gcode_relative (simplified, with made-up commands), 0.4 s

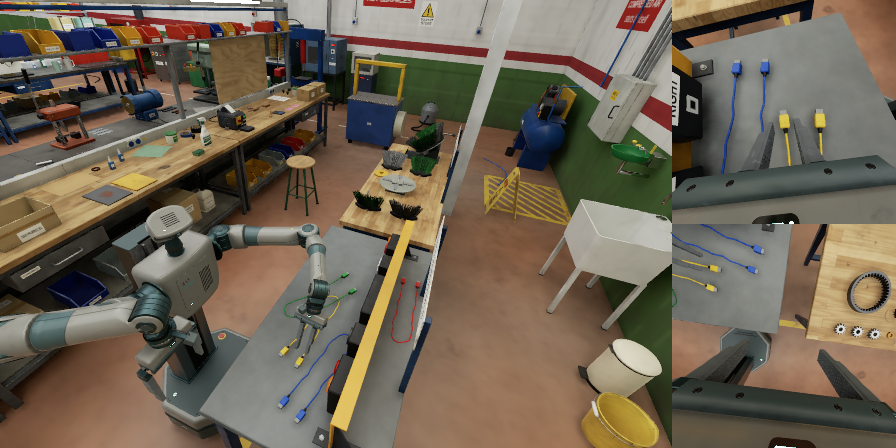R 455 -383 364, 0 0 -100, 0 -100 0, 128. L 647 -30 74, -5 -50 -87, -100 9 0, 36. Base. Camera 978 -636 1210, -27 76 -59, 93 37 5

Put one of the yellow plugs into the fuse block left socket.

T2 G91 G1 X-0.1 Y-1.8 Z-1.8 A0.2 B0.2 C-0.1 S36.0
